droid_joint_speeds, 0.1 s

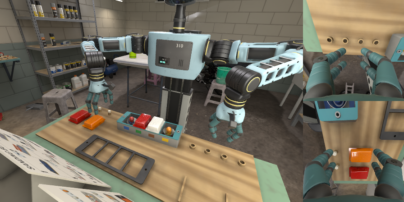R joints 86 61 -91 114 -93 86 -129, 434 -234 112, 0 1 -100, 100 3 0, 93, tips 19 -55 131, 19 55 132, -19 55 131, -19 -55 132. L joints 117 73 -125 119 -83 84 -45, 382 307 119, -12 0 -99, 5 -100 0, 33, tips 19 25 131, 19 -25 131, -19 -25 131, -19 25 131. Torso joints 726. Base. Camera 878 236 464, -81 -37 -47, -43 90 4

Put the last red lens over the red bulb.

[-0.05, 0.33, 0.05, -0.41, 0.03, -0.01, -0.69, 0.17, 0.000, 0.000, 0.000, 0.000, 0.000, 0.000, 0.000, 0.000, 0.000, 0.000, 0.000, 0.000, 0.00, 0.00, 0.00, 0.00, 0.00, 0.00, 0.00, 0.70, 0.000, 0.000, 0.000, 0.000, 0.000, 0.000, 0.000, 0.000, 0.000, 0.000, 0.000, 0.000, 0.000, 0.000, 0.000, 0.00]
